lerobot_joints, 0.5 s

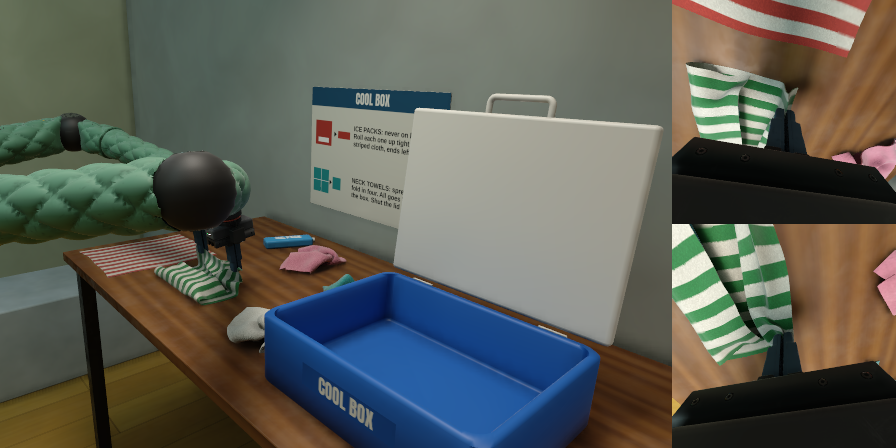R joints 114 63 -119 118 -92 75 -27, 697 -357 66, 14 -3 -99, 98 -16 14, 2. L joints 99 12 -100 98 89 -78 -13, 724 -179 65, 14 -2 -99, 98 -15 14, 2. Torso joints 532. Camera -76 -1317 525, 74 61 -27, 64 -77 3
{"right_j1.pos": 113.9, "right_j2.pos": 63.2, "right_j3.pos": -119.1, "right_j4.pos": 118.4, "right_j5.pos": -92.1, "right_j6.pos": 74.7, "right_j7.pos": -27.0, "right_grip.pos": 2, "left_j1.pos": 98.7, "left_j2.pos": 11.9, "left_j3.pos": -100.3, "left_j4.pos": 97.8, "left_j5.pos": 88.9, "left_j6.pos": -78.2, "left_j7.pos": -12.8, "left_grip.pos": 2, "t1.pos": 531.5}

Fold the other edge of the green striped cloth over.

{"right_j1.pos": 115.3, "right_j2.pos": 66.9, "right_j3.pos": -118.3, "right_j4.pos": 126.1, "right_j5.pos": -97.0, "right_j6.pos": 75.8, "right_j7.pos": -22.0, "right_grip.pos": 0, "left_j1.pos": 100.4, "left_j2.pos": 13.4, "left_j3.pos": -100.2, "left_j4.pos": 105.8, "left_j5.pos": 84.6, "left_j6.pos": -78.1, "left_j7.pos": -5.5, "left_grip.pos": 0, "t1.pos": 532.1}
